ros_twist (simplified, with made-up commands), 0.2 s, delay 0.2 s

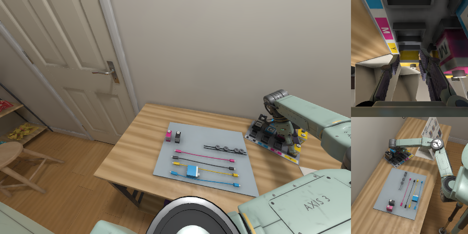R 711 -392 50, -24 -60 -76, 93 -37 1, 43. Base. Head 19 43. Camera 234 27 524, 69 24 -68, 33 -95 0

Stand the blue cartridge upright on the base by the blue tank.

twist: {linear: {x: 0.001, y: 0.001, z: 0.020}, angular: {x: 0.00, y: 0.00, z: 0.00}}
gripper: {position: 0.056}
cmd_vel: {linear: {x: 0.000, y: 0.000}, angular: {z: 0.00}}
head: {pan: 0.00, tilt: 0.00}
